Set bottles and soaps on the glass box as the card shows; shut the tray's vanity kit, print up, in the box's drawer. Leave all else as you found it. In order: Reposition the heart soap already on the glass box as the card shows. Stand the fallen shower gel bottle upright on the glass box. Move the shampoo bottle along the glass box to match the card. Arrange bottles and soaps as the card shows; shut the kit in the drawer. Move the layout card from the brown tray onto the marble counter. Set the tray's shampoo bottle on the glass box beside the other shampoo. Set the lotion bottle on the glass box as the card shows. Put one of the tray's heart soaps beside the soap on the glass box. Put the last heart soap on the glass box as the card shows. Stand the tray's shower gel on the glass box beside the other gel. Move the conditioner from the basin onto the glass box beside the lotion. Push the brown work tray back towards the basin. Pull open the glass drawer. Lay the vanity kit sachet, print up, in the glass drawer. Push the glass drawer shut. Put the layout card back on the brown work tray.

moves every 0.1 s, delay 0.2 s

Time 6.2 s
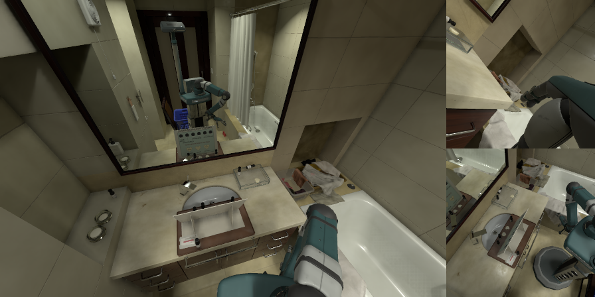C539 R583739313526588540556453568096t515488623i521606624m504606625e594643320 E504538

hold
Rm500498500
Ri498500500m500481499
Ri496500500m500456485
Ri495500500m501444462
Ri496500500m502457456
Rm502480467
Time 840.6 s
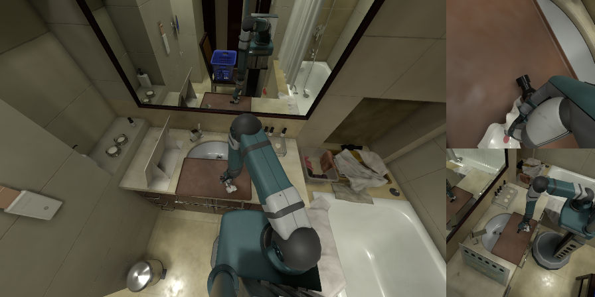C555 R509738341515591461468541585000t519539624i520555625m504546623e517590330 E508555

Rt497513495i499490496m500499499
Rt498516495i499488496m500498499
Rt498517493i499488495
R499502500t497511496i499491497m500499500
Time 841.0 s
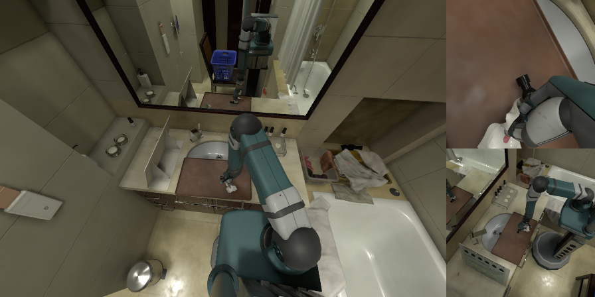C555 R509738341515591461468541585000t519539624i521555626m504546624e517590330 E508555

R499503500t497514495i499489496m501498499
R499503500498500499500t497516494i499488496m501498499
R499502501496500498500t498519493i499487495
R499502501494500498500t498522492i499485494m500497498
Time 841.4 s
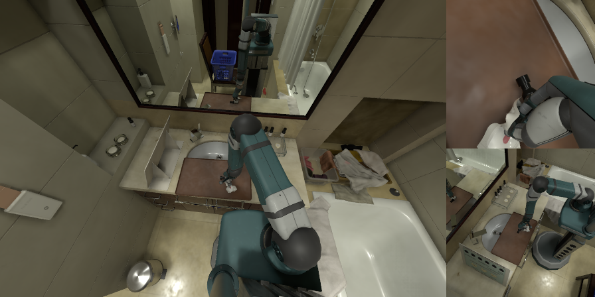C555 R509738341515591461468541585000t520538625i521554626m504545624e517591330 E508555

R498503501494500498500t498524490i498484493m500496497
R499503500493500498500t498525489i498483492m500496497
R499503500493500497500
R500504500493500497500t499525489
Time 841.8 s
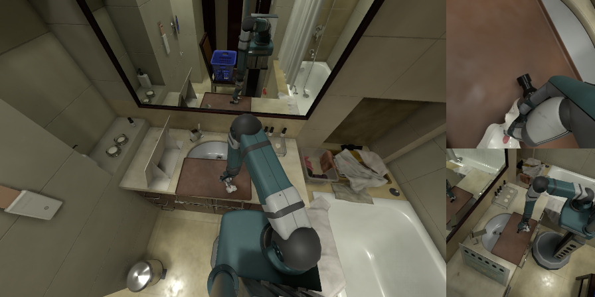C555 R509738342517588456469547582000t519538625i520554626m504544624e517591331 E508555

R500504500493501497500
R500504500492501497500
R500504499492501497500
R500505499494500498500
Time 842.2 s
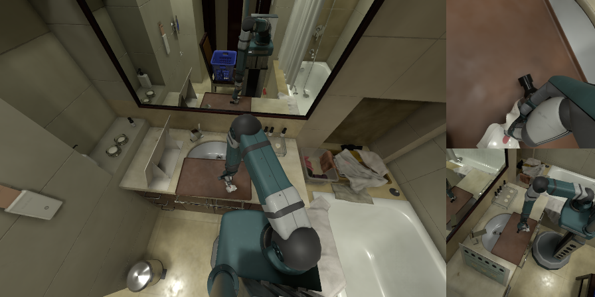C555 R509737342520584449470555578000t520538625i520554626m504543623e517591331 E508555

hold
hold
R501505499
hold
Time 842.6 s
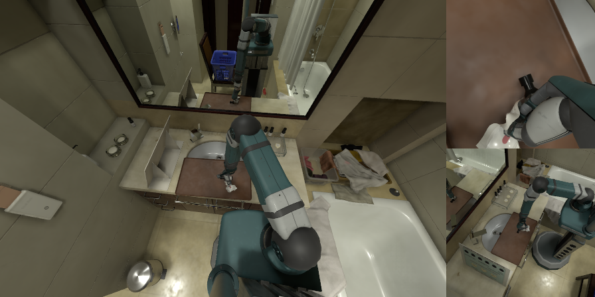C555 R509737342521582447471557577000t520538625i520554626m504542623e517591331 E508555

hold
R501505499497502499500
R501506499497505499500
R501506498497507499500
